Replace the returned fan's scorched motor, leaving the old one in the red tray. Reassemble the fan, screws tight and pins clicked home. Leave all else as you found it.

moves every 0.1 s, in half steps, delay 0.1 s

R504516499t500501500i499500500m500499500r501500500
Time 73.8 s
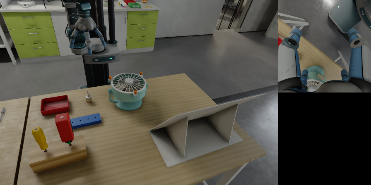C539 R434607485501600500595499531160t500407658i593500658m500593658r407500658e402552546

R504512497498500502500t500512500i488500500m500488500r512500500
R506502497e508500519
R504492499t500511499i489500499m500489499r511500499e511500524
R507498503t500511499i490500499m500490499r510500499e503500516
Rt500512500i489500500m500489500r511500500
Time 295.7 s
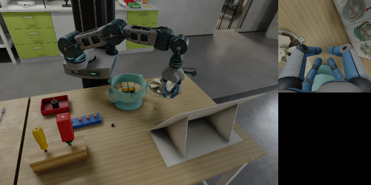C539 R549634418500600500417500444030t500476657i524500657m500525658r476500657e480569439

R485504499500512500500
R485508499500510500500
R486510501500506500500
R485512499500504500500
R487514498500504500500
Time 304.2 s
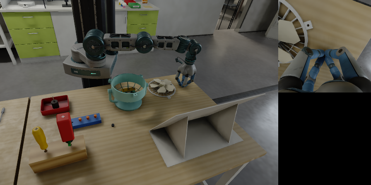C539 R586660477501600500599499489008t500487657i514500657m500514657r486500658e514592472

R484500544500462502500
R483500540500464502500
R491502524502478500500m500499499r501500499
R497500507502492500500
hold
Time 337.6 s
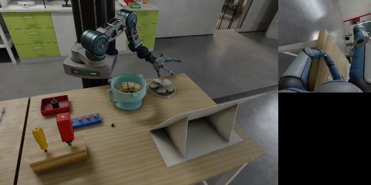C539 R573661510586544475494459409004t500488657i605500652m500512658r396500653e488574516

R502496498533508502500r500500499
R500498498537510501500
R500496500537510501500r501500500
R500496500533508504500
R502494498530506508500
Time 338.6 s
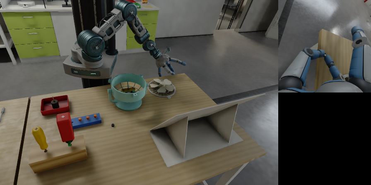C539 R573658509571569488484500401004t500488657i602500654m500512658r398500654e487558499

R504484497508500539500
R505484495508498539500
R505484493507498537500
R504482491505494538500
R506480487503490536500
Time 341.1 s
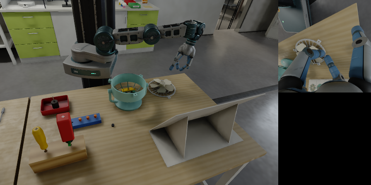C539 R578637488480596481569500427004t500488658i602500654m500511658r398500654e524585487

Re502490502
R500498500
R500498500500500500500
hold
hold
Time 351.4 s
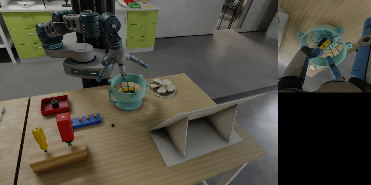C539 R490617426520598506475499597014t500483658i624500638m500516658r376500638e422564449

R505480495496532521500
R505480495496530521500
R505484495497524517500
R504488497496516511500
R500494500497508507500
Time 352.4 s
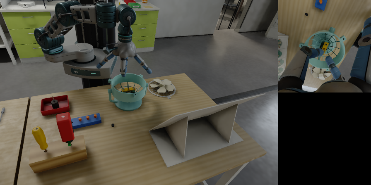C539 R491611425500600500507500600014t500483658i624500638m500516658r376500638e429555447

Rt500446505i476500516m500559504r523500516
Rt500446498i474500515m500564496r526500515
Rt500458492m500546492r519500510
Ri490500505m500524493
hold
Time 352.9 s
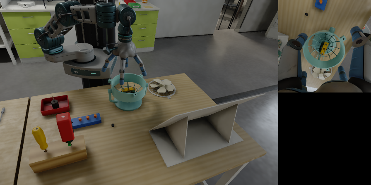C539 R491611425500600500506500600148t500417661i597500655m500584661r403500656e429555447

hold
hold
R499498496500506500500
R495492487502520500500
R489486476504540499500
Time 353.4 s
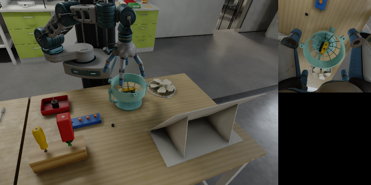C539 R491611424500600500508500600160t500407657i593500658m500593658r406500657e429555447

R483480465504560499500
R477476454504578499500
R469474445504594501500
R462474440504608501500
R455474439502620502500
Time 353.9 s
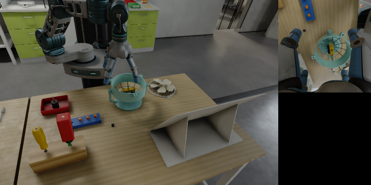C539 R486606414501600504563497577160t500407657i593500658m500593658r406500657e424546444

R450478443503626504500
R445484448503628504500e474460503
R442490454501624506500e476462515
R438494465499618506500e480470522
R440498475499610506500e483476526
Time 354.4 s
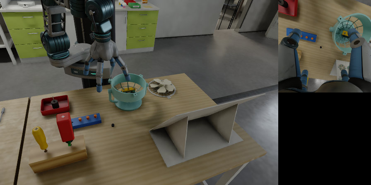C539 R472602400503600504596498473160t500407657i593500658m500593658r406500657e416534444

R446502482497596507500e487482529
R453504491497580507500e493486528
R463504497497560505500e494492524
R475504499498540502500e497496515
R487502498498520502500
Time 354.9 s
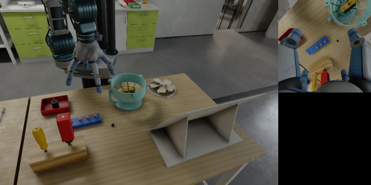C539 R458602395501600501545500411160t500407657i593500658m500593658r406500657e413530451

hold
hold
hold
R514502479
R530504453
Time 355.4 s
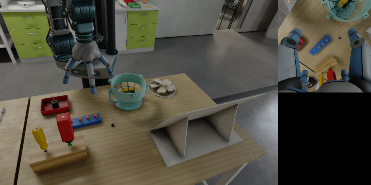C539 R457602395500600500537500407160t500407657i593500658m500593658r406500657e413530452

R543510430
R551510419
R556510412
R558510409
R556512410
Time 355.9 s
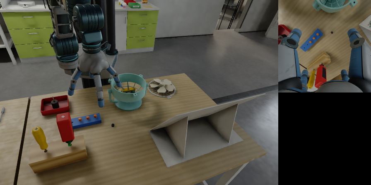C539 R468604377500600501537501407160t500407657i593500658m500593658r406500657e427534436

R553510416
R544508432
R532506453
R515502475
R504500491
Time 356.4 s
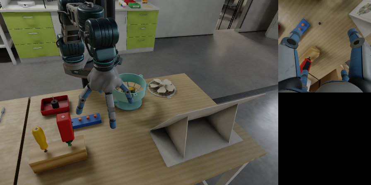C539 R480607358500600501537501407160t500407657i593500658m500593658r406500657e443546419

hold
hold
R502520479502500500500
R502540459504502501500
R500554447507502503500
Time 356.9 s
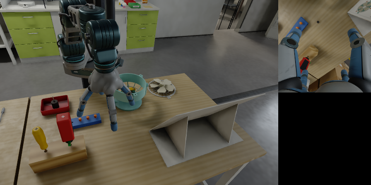C539 R481608356500600500537500407160t500407657i593500658m500593658r406500657e444548417

R496556448507500503500
R488558449506500501500e539558460
R469564455507500503500e519558460
R457568466507500503500e485564456
R459566478504500501500e457558458
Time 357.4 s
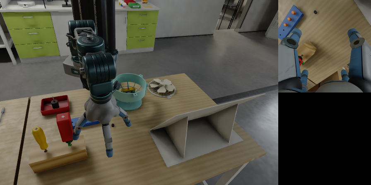C539 R478624343497600507537508407160t500407657i593500658m500593658r406500657e452563405

R474558493e448546472
R491538508500500500500e458524492
R491518518e464504503
R492504522
R492502520
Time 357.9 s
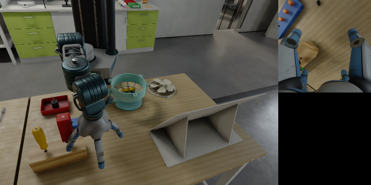C539 R471636342496599510537511408160t500407657i593500658m500593658r406500657e442574399

R494500513
hold
hold
hold
R504494489t500511500i489500500m500489500r511500500
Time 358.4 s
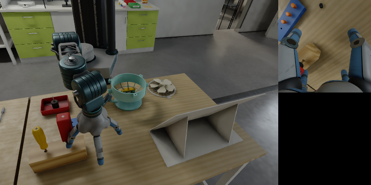C539 R471636344496599509537510408160t500407657i593500658m500593658r406500657e438573400

R508482478500500498500t500513500i488500500m500488500r512500500
R509456484495500497500t500512500i489500500m500489500r511500500
R504426497491500498500t500511499i490500499m500490499r511500499
R494410503491502498500t500512500i490500500m500489500r511500500
R498410502493500497500t500512500i490500500m500489500r511500500e534438538
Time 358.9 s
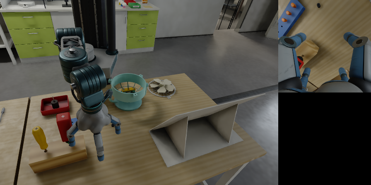C539 R472627342498600506537507407137t500423657i579500658m500579658r421500658e442566402

R501412504494500499500t500513500i489500500m500488500r512500500e558452544
R499408506494500499500t500512500i489500500m500489500r512500500e544478528
R483414505496500499500t500512500i489500500m500489500r511500500
R447442500t500512500i489500500m500489500r512500500
R413470501t500512500i489500500m500488500r512500500
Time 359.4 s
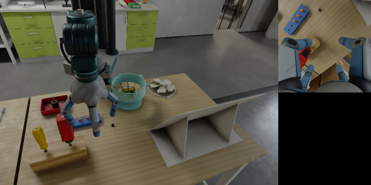C539 R470604343500600500537500407100t500443657i563500658m500562658r438500658e450554410

R403490503500500500500t500512500i489500500m500488500r512500500
R413500503t500506500i488500500m500488500r512500500
R433504503t500505500i488500500m500488500r512500500
R458502502t500503500i493500500m500494500r506500500
Rt500503500i494500500m500495500r505500500
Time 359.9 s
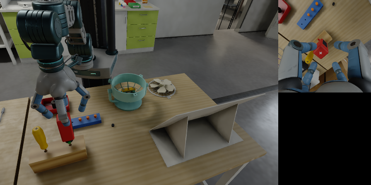C539 R448601343500600500537500407068t500458657i546500658m500545658r456500658e438547414

Rt500502500i495500499m500496499r504500499
R500502500t500506498i490500497m500490497r510500497
Rt500501500i498500500m500499500r501500500
Rt500499501
R500508500t500497501i503500501r496500501
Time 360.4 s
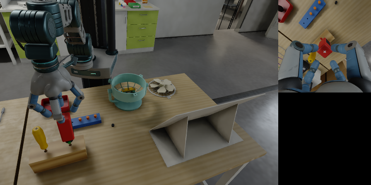C539 R446601343500600500537500407053t500463656i537500656m500536656r465500656e437546414

R500522500
R500540500e509498506
R500552498e511500506
R500560498e507502503
R497560496
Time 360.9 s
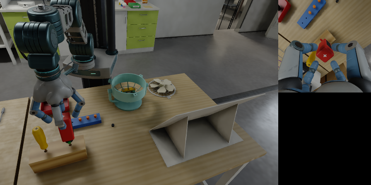C539 R446609343500600500537500407060t500461657i539500658m500539658r461500657e438546415

R497554496498500500500
R500540500
R500524502
R498510500
hold
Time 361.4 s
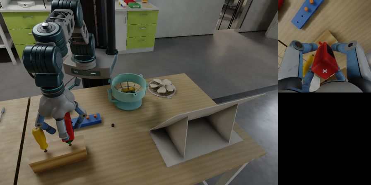C539 R446621343500600500537500407060t500461657i539500658m500539658r461500657e439547414

hold
Rt500505500i495500500m500495500r505500500
hold
Rt500505500i495500500m500495500
Rt500505500i495500500m500495500r504500500
Rt500505500i495500500m500495500r504500500
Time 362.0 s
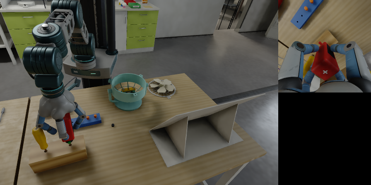C539 R445621343500600500537500407050t500465657i535500657m500535658r465500657e439547414

Rt500505500i495500500m500495500r504500500
Rt500505500i495500500m500495500r504500500
Rt500499500i500500499m500495500r504500500
Rt500499500i501500500m500499500r504500501
Rr504500500
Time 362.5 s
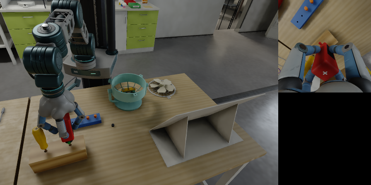C539 R445621343500600500537500407040t500470658i531500658m500529658r471500657e439547414

Rr505500500
Rt500505499i493500498m500493498r506500498
Rt500514495i480500492m500479491r518500492
Rt500521490i468500484m500468483r529500484
Rt500518491i472500486m500472485r526500486
Rt500516493i475500488m500475487r523500488
Rt500515493
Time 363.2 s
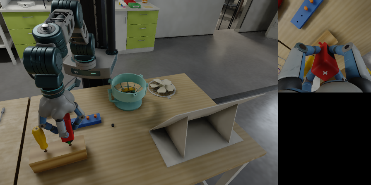C539 R445622343500600500537500407036t500471657i530500657m500526657r475500657e439547414

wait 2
R500472500
R500444500
R500420500t500518492i472500486m500472485r526500486
R501412506t500516493i474500487m501474486r524500487
R512416522t500518492i471500485m501471484r527500485
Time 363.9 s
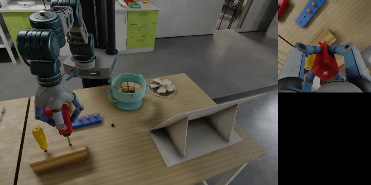C539 R446609343500600499537500407036t500471657i530500657m500526657r475500657e438546415

R525428546t500521490i468500482m501468481r530500482
R539448572i466500481m501466480r532500481
R546464589
R550472596m501467480
R552474596
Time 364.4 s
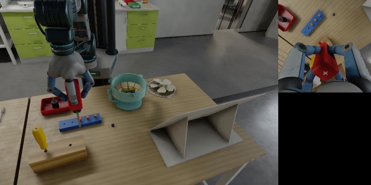C539 R454595359500600499537499407035t500472657i530500657m500526657r475500657e441538428

R552476596
R550476596
R550474596
R552474596
R552478596
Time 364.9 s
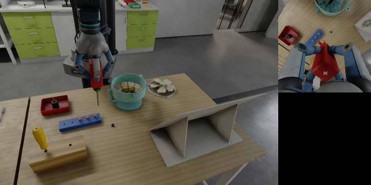C539 R468589385500600499537499407035t500472657i530500657m500526657r475500657e445530452

R552482598
R552486598e508500572
R552490598e508502570
R554494597e503502565
R550498596e497504558
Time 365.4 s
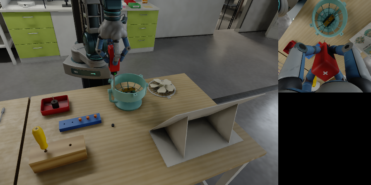C539 R482586411500600499537499407035t500472657i530500657m500526657r475500657e446529472

R543508583e495506546
R535522564e494506534
R519534535m501467480
R504536511m501467480
R500524500m501467480
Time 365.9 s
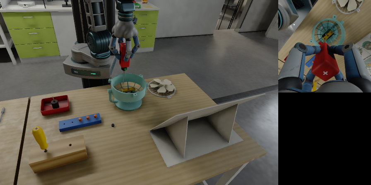C539 R490592427500600499537499407035t500472657i530500657m500526657r475500657e445530483

Rm501467481
Rm501467481
Rm501467480
Rm501467480
R500504498i466501481m501467480
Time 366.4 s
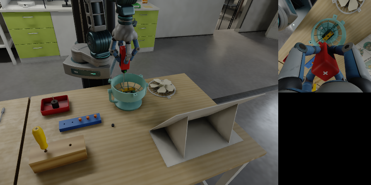C539 R490594427500600500537500407035t500472657i530500657m500526657r475500657e445530483

R502510498i466501481m501467481
R502512498i466501481m501467481r532501481
R500512500i466501481m502467480r532501481
R498510502i466501481m502467480r532501481
R498510500i466501481m502467480r532501481
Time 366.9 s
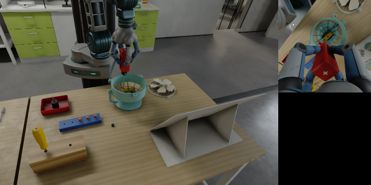C539 R491597427500600500537500407035t500472657i530500657m500526657r475500657e445530483

R500512500i466501481m502467480r532501481
R500512500i466501481m502467480r532501481
R500514500i466501481m502467481r532501481
R500514500i466501481m502467481r532501481
Ri466501481m502467481r531501481
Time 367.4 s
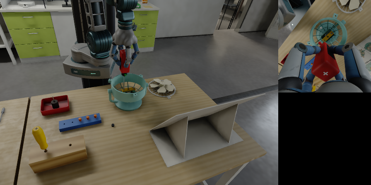C539 R491599427500600499537499407035t500472656i529500657m500526657r475500657e445530483

hold
hold
hold
hold
hold
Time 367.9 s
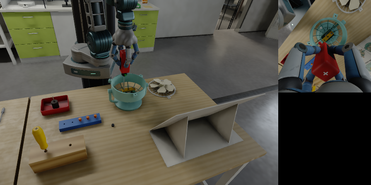C539 R491599427500600499537499407035t500472656i529500657m500526657r475500657e445530483

hold
R498514500
hold
hold
R500512500
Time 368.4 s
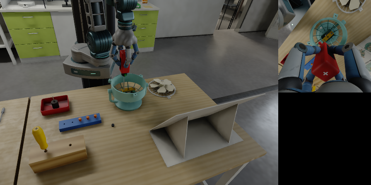C539 R491599427500600499537499407035t500472656i529500657m500526657r475500657e445530483

R500512500
hold
R500512500
hold
R498514500
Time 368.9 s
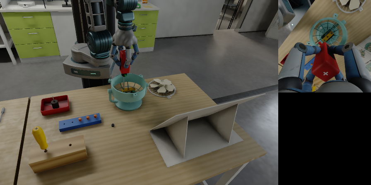C539 R491600427500600499537499407035t500472656i529500657m500526657r475500657e445530483

hold
hold
hold
R500512500
hold
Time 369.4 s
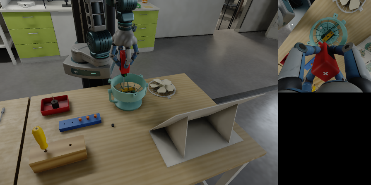C539 R491600427501600499537499407035t500472656i529500657m500526657r475500657e445530483

R500514500
hold
hold
hold
hold
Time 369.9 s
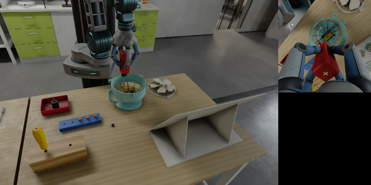C539 R491600427500600499537499407035t500472656i529500657m500526657r475500657e445530483

hold
hold
hold
hold
hold
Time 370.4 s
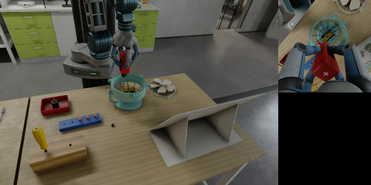C539 R491600426501600499538499408035t500472656i529500657m500526657r475500657e445530483

R498490502
R501466504502504502500
R520436508
R538432517
R557466521500500500500
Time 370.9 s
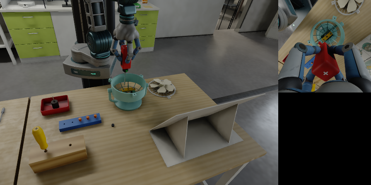C539 R493591428500600500537500407035t500472656i529500657m500526657r475500657e446530483

R560504523
R540524517
R518528507
R504518501
R500506500
